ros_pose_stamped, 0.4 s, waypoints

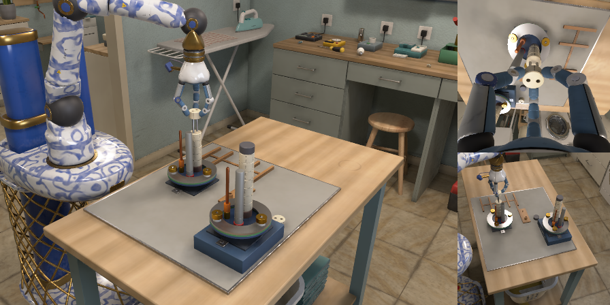R 426 192 1073, 0 -1 -100, 42 91 -1, 32, tips 0 -24 146, 20 11 146, -21 12 146. Base. Camera 1227 -717 1538, -53 72 -45, 80 60 1
pose: {position: {x: 0.4264, y: 0.1916, z: 1.0731}, orientation: {x: -0.216, y: -0.976, z: 0.004, w: 0.000}}
gripper: {position: 0.0317}
thumb: {thumb_x: 0.0000, thumb_y: -0.0244, thumb_z: 0.1456}
index: {index_x: 0.0199, index_y: 0.0113, index_z: 0.1464}
middle: {middle_x: -0.0209, middle_y: 0.0122, middle_z: 0.1461}
base: {forward: 0.0000, left: 0.0000, turn_left: 0.000}

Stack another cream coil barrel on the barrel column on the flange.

pose: {position: {x: 0.4263, y: 0.1917, z: 1.0346}, orientation: {x: -0.213, y: -0.977, z: 0.004, w: 0.002}}
gripper: {position: 0.0164}
thumb: {thumb_x: 0.0000, thumb_y: -0.0203, thumb_z: 0.1441}
index: {index_x: 0.0136, index_y: 0.0072, index_z: 0.1434}
middle: {middle_x: -0.0149, middle_y: 0.0088, middle_z: 0.1432}
